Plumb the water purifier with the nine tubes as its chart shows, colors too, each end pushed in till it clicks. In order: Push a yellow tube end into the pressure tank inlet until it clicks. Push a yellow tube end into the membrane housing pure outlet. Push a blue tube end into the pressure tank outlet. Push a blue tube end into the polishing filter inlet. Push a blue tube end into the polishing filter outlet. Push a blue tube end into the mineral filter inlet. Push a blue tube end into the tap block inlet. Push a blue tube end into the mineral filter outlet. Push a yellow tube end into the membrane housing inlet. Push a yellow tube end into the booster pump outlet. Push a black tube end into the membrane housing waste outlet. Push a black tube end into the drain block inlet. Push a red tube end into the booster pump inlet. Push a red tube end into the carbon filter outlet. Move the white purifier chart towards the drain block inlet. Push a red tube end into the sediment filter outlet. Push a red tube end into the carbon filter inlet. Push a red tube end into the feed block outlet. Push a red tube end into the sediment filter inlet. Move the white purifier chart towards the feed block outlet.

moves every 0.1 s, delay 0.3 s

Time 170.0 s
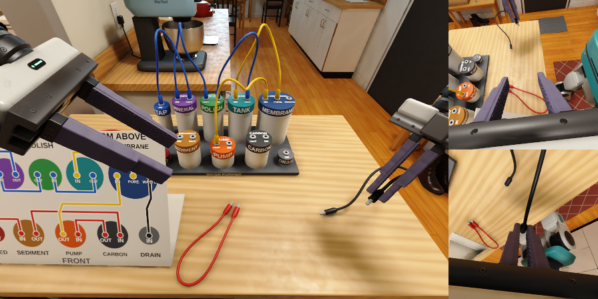C543 R573586311463589473559500419013e630537260 L480553302571570506508500400056e371525258 E500543

R484484501509478493500
R483485502510478494500
R483485502510478495500
R482485502510478496500e490483508
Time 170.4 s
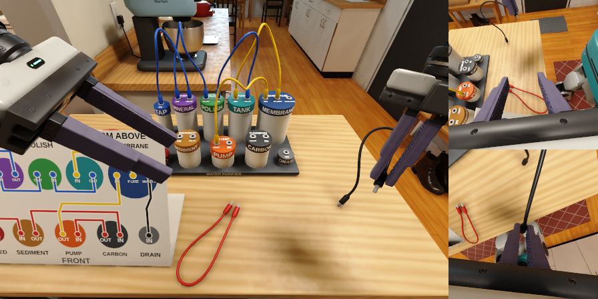C543 R567574311486596476585500447013e622529271 L480553302571570506508500400056e371525258 E500543

R482485503511478497500e491478504
R482485503511478498500e492484504
R481485503511478499500
R481484503512479500500
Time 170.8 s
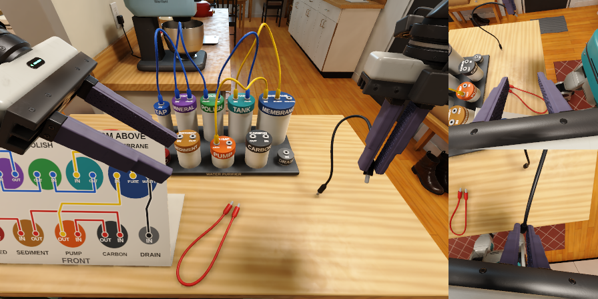C543 R560569312497599488597499474013e618524275 L480553302571570506508500400056e371525258 E500543

R480483503512479501500
R480483503511478502500
R479484503511478502500
R478484503511478503500
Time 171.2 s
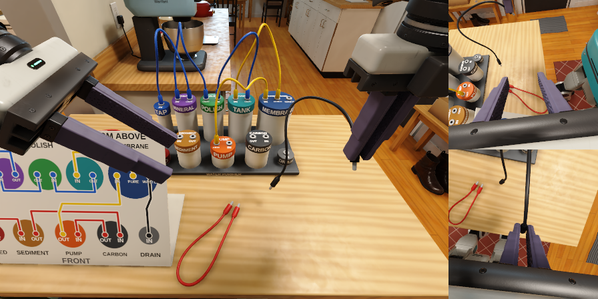C543 R552562313500600506600500508013e615518276 L480553302571570506508500400056e371525258 E500543

R478484503511478505500
R478484502510478506500
R477483502509478506500
R476483501509478507500e503501497
